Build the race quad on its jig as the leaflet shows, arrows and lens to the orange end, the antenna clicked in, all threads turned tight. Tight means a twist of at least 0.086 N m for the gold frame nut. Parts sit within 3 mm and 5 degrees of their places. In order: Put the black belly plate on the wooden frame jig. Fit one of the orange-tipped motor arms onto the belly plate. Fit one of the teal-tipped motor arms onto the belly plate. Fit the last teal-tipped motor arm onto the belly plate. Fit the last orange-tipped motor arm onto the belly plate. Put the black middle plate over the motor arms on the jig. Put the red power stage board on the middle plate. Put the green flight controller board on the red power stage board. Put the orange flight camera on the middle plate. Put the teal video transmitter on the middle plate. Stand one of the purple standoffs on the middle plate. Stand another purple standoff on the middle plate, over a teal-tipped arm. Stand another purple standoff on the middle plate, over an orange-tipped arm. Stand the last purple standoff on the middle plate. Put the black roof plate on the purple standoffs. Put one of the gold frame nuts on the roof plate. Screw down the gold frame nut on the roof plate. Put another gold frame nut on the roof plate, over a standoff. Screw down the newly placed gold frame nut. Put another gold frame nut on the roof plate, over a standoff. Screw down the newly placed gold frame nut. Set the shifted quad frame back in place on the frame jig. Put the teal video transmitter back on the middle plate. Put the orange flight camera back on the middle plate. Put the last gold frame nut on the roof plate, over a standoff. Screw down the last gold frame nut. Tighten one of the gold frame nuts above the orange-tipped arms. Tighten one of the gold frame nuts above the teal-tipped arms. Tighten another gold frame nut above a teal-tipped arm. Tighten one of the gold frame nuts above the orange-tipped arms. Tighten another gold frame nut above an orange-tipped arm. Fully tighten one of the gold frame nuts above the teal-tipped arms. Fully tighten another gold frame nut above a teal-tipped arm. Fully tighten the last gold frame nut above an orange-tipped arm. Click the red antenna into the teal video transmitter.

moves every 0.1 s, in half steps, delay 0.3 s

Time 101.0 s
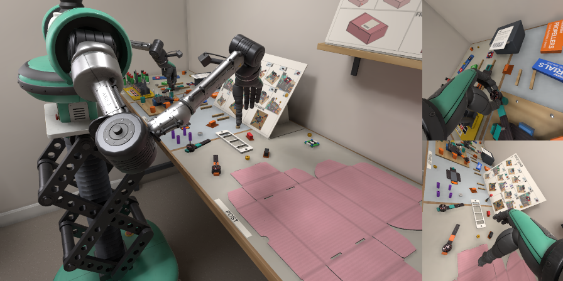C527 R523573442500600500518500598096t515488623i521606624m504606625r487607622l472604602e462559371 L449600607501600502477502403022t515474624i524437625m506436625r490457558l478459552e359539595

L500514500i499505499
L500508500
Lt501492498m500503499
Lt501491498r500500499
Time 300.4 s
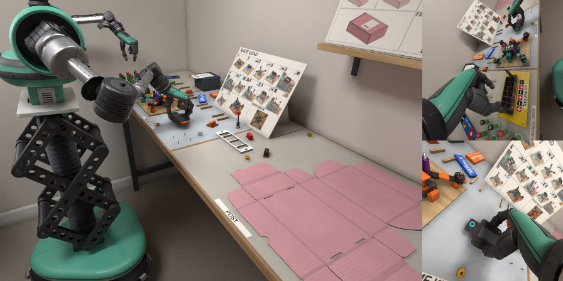C527 R466608526500600500587500549058t515511624i523583626m507585625r489543556l478542551e440557428 L392574635500600500407500537021t515478625i515428626m506457574r490460566l478461560e291528624

R449460606e530524625
R444464611e521518632
R445466609e510510633
R447466606502500501500e501502628
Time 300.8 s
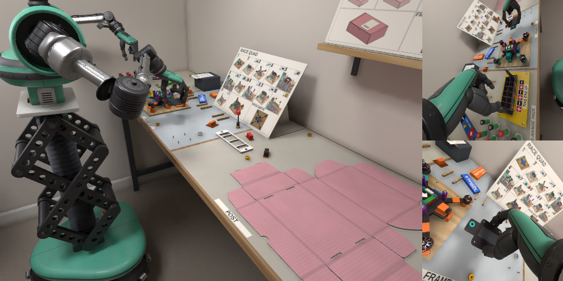C527 R460594540500600500587500550058t515511624i523583626m507585625r489543556l478542551e446561443 L392574635500600500407500537021t515478625i515428626m506457574r490460566l478461560e291528624

R449468602e491494621
R456478590e486492602
R465490572e483492577
R477516542e486502542
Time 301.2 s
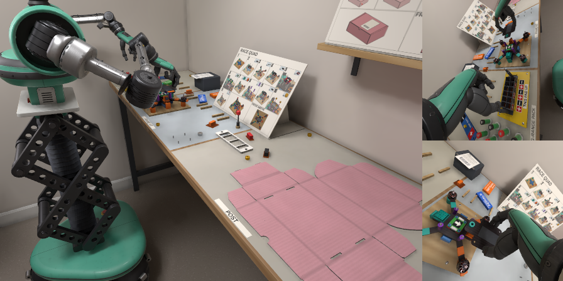C527 R448587563500600500587500549058t515511624i523583626m507585625r489543556l478542551e448563471 L392574635500600500407500537021t515478625i515428626m506457574r490460566l478461560e291528624

R489536519
R497538505
R500528500
R500514500
